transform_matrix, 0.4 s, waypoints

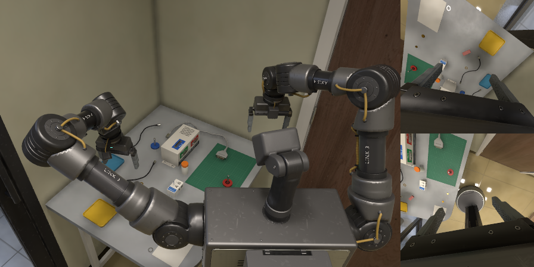R 454 -47 402, 0 0 -100, 0 -100 0, 110. L 398 467 279, 6 -8 -99, 25 97 -6, 110. Base. Camera -477 209 1200, 75 -2 -66, -1 -100 2
right matrix: 1.000 0.000 0.000 0.454 0.000 -1.000 0.000 -0.047 0.000 0.000 -1.000 0.402; gripper: 0.110
left matrix: -0.967 0.248 0.063 0.398 0.242 0.967 -0.081 0.467 -0.081 -0.063 -0.995 0.279; gripper: 0.110
base: 0.000 0.000 0.000

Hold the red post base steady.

right matrix: 1.000 0.000 0.000 0.454 0.000 -1.000 0.000 -0.046 0.000 0.000 -1.000 0.402
left matrix: -0.760 0.624 0.181 0.396 0.589 0.780 -0.213 0.475 -0.274 -0.056 -0.960 0.236
